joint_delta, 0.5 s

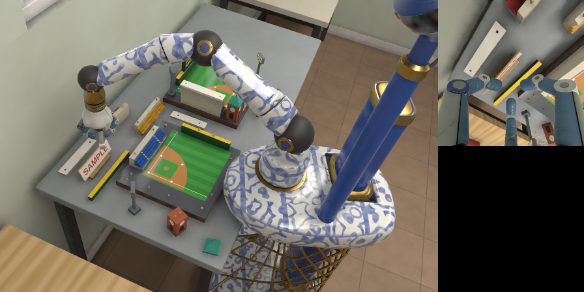R joints 33 58 44 71 -41 66 -156, 631 -98 936, 0 -1 -100, -98 20 0, 34, tips 0 -25 133, 22 12 133, -21 13 133. Torso joints 578. Base. Camera 359 778 1934, -8 -66 -74, -99 -1 12

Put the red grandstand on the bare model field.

R522503494494503499491501t500499500i500500500m500500500 B500500500
